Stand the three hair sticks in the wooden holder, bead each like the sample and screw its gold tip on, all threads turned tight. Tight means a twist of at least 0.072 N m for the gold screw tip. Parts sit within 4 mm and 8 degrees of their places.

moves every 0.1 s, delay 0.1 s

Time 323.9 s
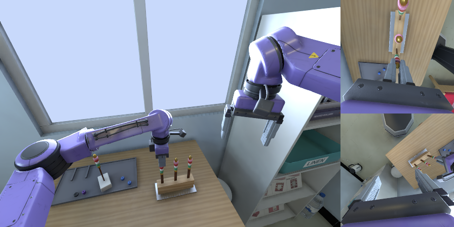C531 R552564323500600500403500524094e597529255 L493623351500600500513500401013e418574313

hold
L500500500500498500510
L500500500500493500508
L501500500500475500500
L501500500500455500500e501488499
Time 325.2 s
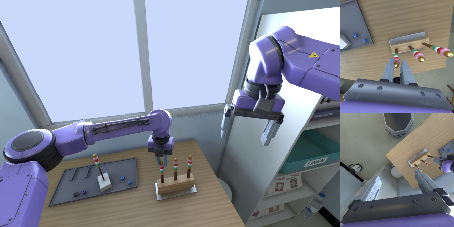C531 R552564323500600500403500524094e597529255 L493623351500600500600500501021e419562311

L500500500500429500500e505481496
L500499500499429500500
L500499500499429500500e505482495
L500499500499428500500
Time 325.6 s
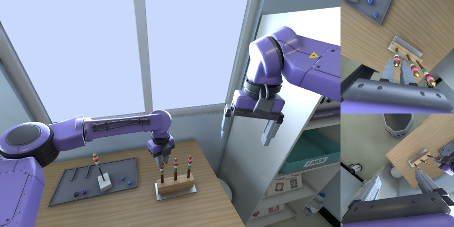C531 R552564323500600500403500524094e597529255 L493623351500600500570500571021e420556310

L500500500500428500500
L500500500500428500500e508479494
L500499500500428500500
L500499500500428500500e510480493
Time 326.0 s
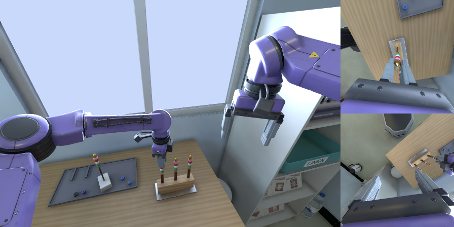C531 R552564323500600500403500524094e597529255 L493623351500600500499500600021e423549308

L500499500499428500500
L500500500499428500500
L500500500499428500500e514479491
L500500500500429500500
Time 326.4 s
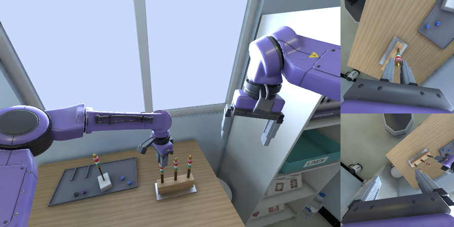C531 R552564323500600500403500524094e597529255 L493623351500600500429500570021e427542305

L500500500500429500500
L500499500500429500500e519478488
L500499500500428500500
L500499499500428500500e521480487
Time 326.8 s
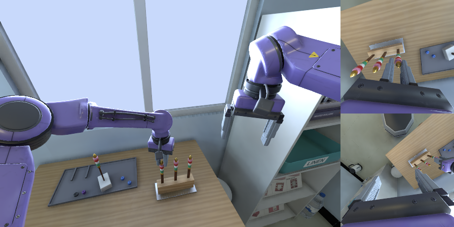C531 R552564323500600500403500524094e597529255 L493623351500600500400500500021e433535301

L500500500500428500500
L500500500500432500500
L500500500500450500500
hold
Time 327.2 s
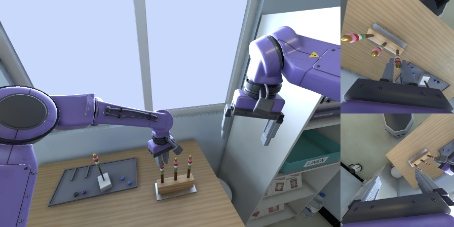C531 R552564323500600500403500524094e597529255 L493623351500600500428500430021e441529297

L500499500
L500500500500497499479
hold
hold
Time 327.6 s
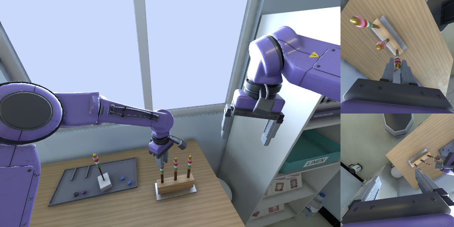C531 R552564323500600500403500524094e597529255 L493622351500600500441500420013e442528296

L500500500500500500500
L500500500500504500500
L500500500500522500500e489507506
L500500500500543500500
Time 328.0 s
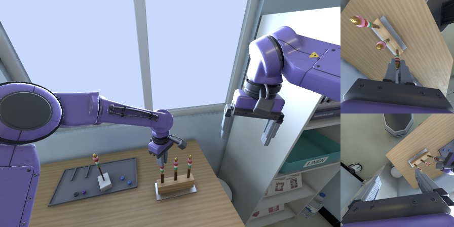C531 R552564323500600500403500524094e597529255 L493622351500600500439500421013e441529297

L500500500500560500500e475518514
L500500500500568500500
L500500500501571500500
L500500501501572499500e476522513
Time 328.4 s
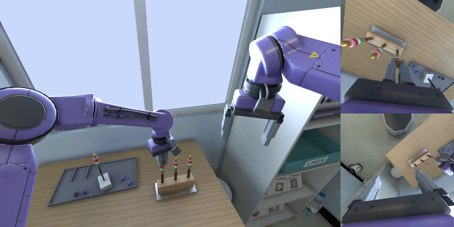C531 R552564323500600500403500524094e597529255 L493622351500600499404500471013e434534301

L500500501501572499500
L500500500500572499500e479525512
L500500500500572500500
L500500500501572500500e483525511
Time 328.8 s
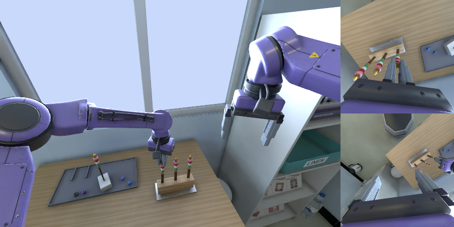C531 R552564323500600500403500524094e597529255 L493622351500600500417500556013e428541305

L500500500501572500500
L501500500501572499500
L500500500500572500500e488523508
L500500500500572500500
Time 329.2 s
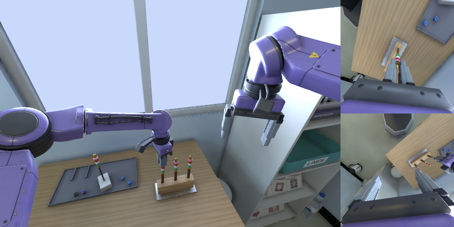C531 R552564323500600500403500524094e597529255 L493623351500600500471500596013e423549307

L500500500500572500500
L501500500501572500500e492522506
L501500500501572500500
L500500500501572499500
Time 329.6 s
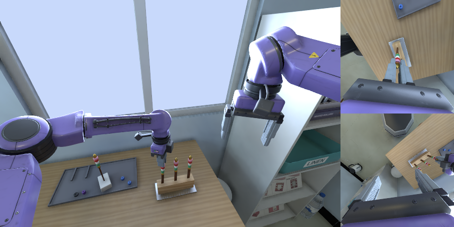C531 R552564323500600500403500524094e597529255 L493623351500600500548500588013e421555309

L500500500500572499500e493522505
L500500500500572499500
L500500500501572500500
L500500499501572500500e496521504
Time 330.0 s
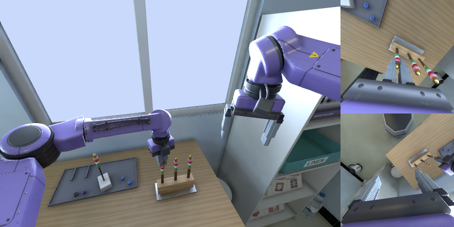C531 R552564323500600500403500524094e597529255 L493623351500600499596500528013e419562311

L500500499501572500500
L500500499500572500500
L500500500500572499500e498521503
L500500500500572499500
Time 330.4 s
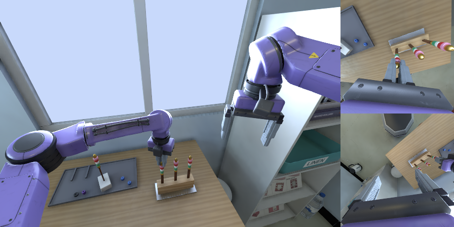C531 R552564323500600500403500524094e597529255 L493623351500600500583500444013e418568312

L500500500500572499500
L500500500500569500500e500519502
L500500499500551500500
hold
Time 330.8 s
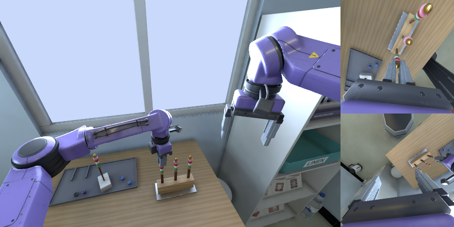C531 R552564323500600500403500524094e597529255 L493622351500600500530500405013e418574313

hold
hold
hold
hold
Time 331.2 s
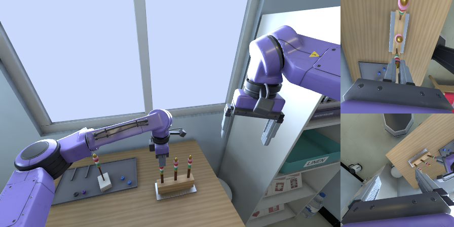C531 R552564323500600500403500524094e597529255 L493622351500600500513500401013e418574313

L501500500500498500510
L501500500500493500508
L501500500500475500500
L500500500500455500500
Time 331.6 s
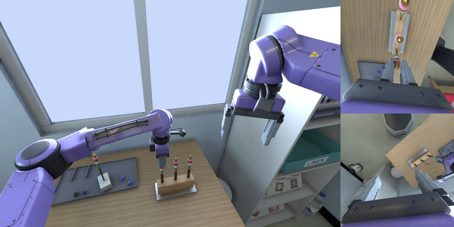C531 R552564323500600500403500524094e597529255 L493622351500600500521500402021e418573313

L500499500500439500500e499485498
L500499500500432500500
L500499500500429500500
L500500500500429500500e500483497
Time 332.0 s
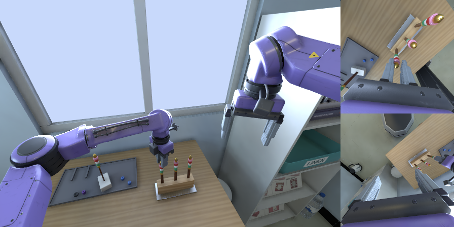C531 R552564323500600500403500524094e597529255 L493623351500600500578500438021e418569312

L500500500500428500500
L500500500500428500500
L500499500500428500500e502482496
L500499500500428500500
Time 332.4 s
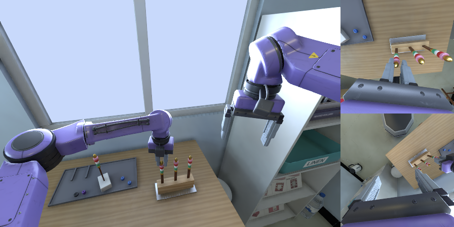C531 R552564323500600500403500524094e597529255 L493623351500600500599500511021e419562311

L500499500500428500500
L500500500500429500500e505482496
L500500500500429500500
L500500500499429500500
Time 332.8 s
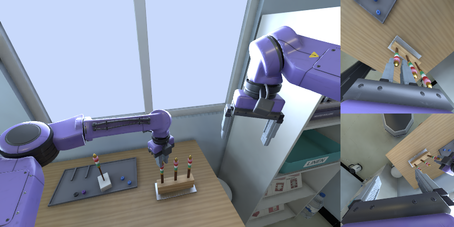C531 R552564323500600500403500524094e597529255 L493623351500600500555500584021e420556310

L500499500499428500500e507479494
L500499500499428500500
L500499500500428500500
L500500500500428500500e510479493
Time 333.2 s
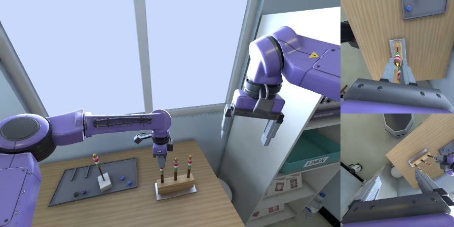C531 R552564323500600500403500524094e597529255 L493623351500600500490500599021e423550308

L500500499500428500500
L500500499500428500500
L500500500499428500500e514479491
L500499500499429500500
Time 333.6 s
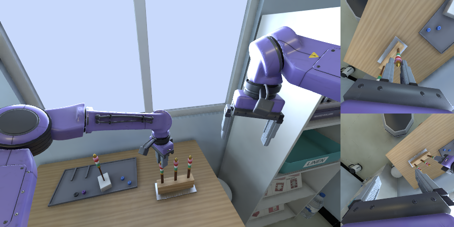C531 R552564323500600500403500524094e597529255 L493623351500600500422500563021e427542305

L500499500499429500500e516480490
L500499500500429500500
L500500500500428500500e520479488
L501500500500428500500
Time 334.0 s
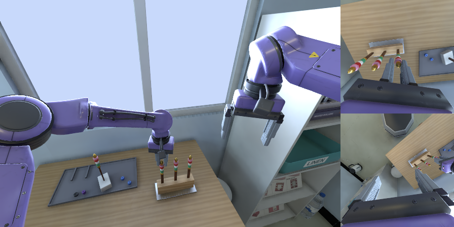C531 R552564323500600500403500524094e597529255 L493623351500600500402500480021e433536302

L501500500500428500500
L500499500500432500500e523482486
L500499500500450500500
L500499500500471500500
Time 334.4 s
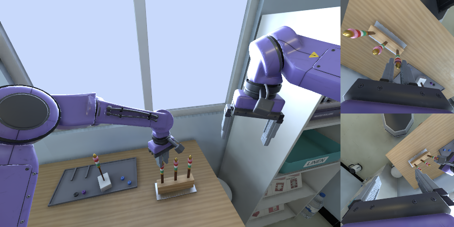C531 R552564323500600500403500524094e597529255 L493622351500600500433500426021e440530298

hold
L500500500500497500479
hold
hold
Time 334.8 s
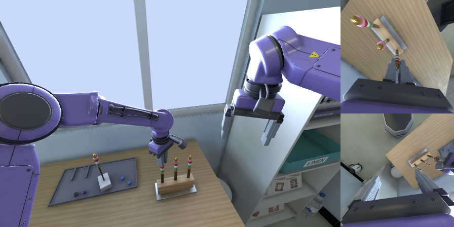C531 R552564323500600500403500524094e597529255 L493622351500600500441500419013e441529297

hold
L500500500500504500500
L500500500500522500500
L500500500500543500500
L500500500500560500500e476516513
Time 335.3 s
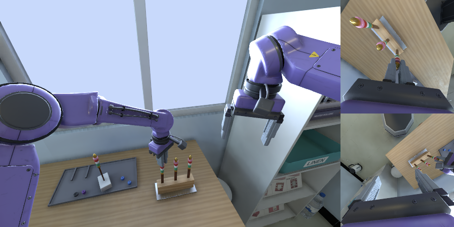C531 R552564323500600500403500524094e597529255 L493622351500600500432500426013e439530298

L499500500500567499500
L499500500500570499500
L499500501501571499500e476523513
L500500500501572499500
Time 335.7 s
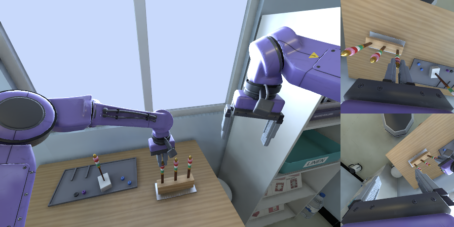C531 R552564323500600500403500524094e597529255 L493623351500600499401500489013e432536302

L501500500501572500500e480525512
L500500500501571500500
L500500501500571500500
L500500501500571500500e486524509
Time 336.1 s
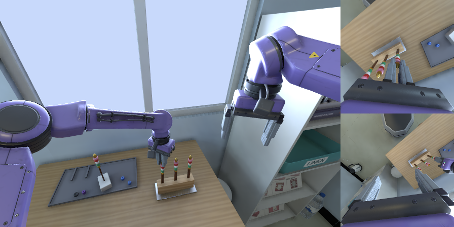C531 R552564323500600500403500524094e597529255 L493622351500600500428500570013e426544306

L500500500500572500500
L500500500501572500500
L500500500501572499500e489522507
L500500500501571499500
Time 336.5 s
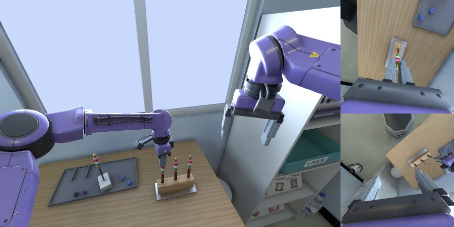C531 R552564323500600500403500524094e597529255 L493622351500600500499500600013e422550308

L500500500500571500500e491523507
L500500500501572500500
L501500500501572500500
L501500500501572500500e495521505
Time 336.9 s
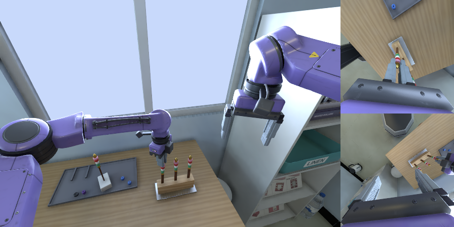C531 R552564323500600500403500524094e597529255 L493623351500600500562500578013e420557310

L500500499500572500500
L500500499500572500500
L500500499500572500500e496522504
L500500499500572499500
